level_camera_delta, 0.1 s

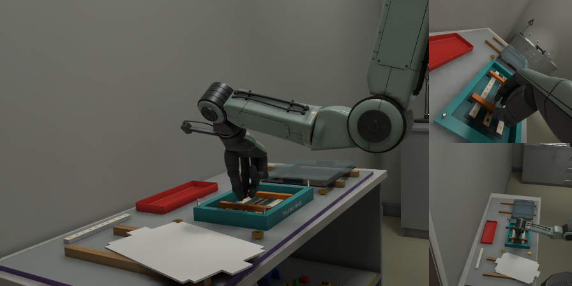R 55 296 1150, 0 100 0, 55 0 84, 15, tips 20 39 148, 30 73 150, 8 73 150, -13 48 80. Base. Camera 370, -1 15 99, 100 6 0

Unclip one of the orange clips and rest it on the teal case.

R500504500500500500505t500497500i500503500m500504500r500500500 B500500500
